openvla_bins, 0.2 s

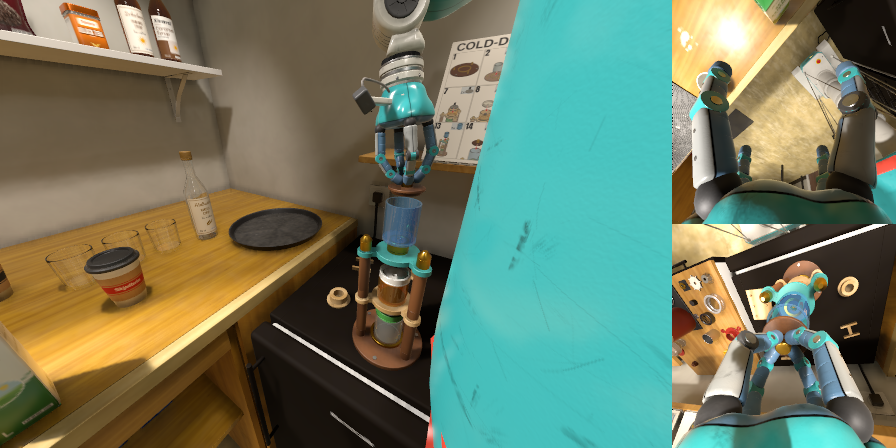R 112 -76 358, 14 95 28, 5 -29 96, 12, tips 0 -11 123, 11 0 122, 0 15 123, -15 0 123. L -395 1 38, 0 91 42, 53 -36 77, 126, tips 0 73 123, 73 0 123, 0 -73 123, -73 0 123. Base. Head -58 25. Camera 443, 0 -91 -42

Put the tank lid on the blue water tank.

128 130 124 128 128 128 0 128 128 128 128 128 128 128 128 128 128 128 128 128 128 128 128 128 128 255 128 128 128 128 128 128 128 128 128 128 128 128 128 128 128 128 128
